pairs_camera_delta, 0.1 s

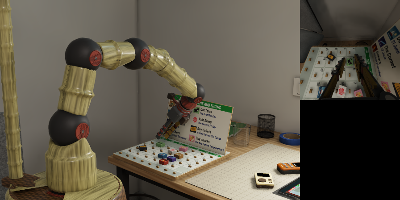R 57 148 2192, -46 64 62, 68 -20 70, 33. Base. Camera 785, -1 -97 -26

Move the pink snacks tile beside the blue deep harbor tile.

position x=+27 y=-2 z=-15 rotation rx=+0.1 ry=-4.0 rz=-0.6 | base forward=+0 left=+0 turn_left=+0.0
